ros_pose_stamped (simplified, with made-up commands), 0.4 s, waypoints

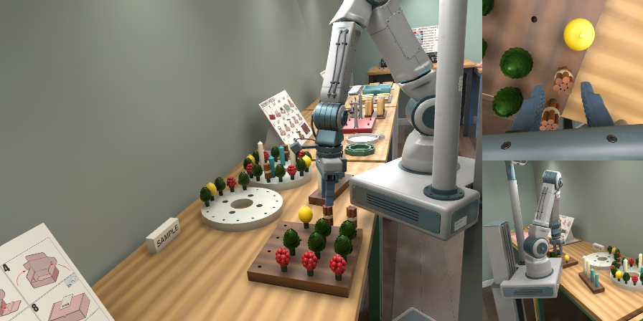R 131 340 130, 4 7 -100, 85 -53 0, 41. Base. Camera -548 968 559, 83 -46 -31, -52 -85 -12
pose: {position: {x: 0.1314, y: 0.3399, z: 0.1296}, orientation: {x: -0.875, y: -0.483, z: -0.036, w: 0.020}}
gripper: {position: 0.0409}
base: {forward: 0.0000, left: 0.0000, turn_left: 0.000}

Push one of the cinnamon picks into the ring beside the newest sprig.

pose: {position: {x: 0.1323, y: 0.3395, z: 0.0848}, orientation: {x: -0.873, y: -0.487, z: -0.035, w: 0.020}}
base: {forward: -0.0001, left: 0.0000, turn_left: 0.000}
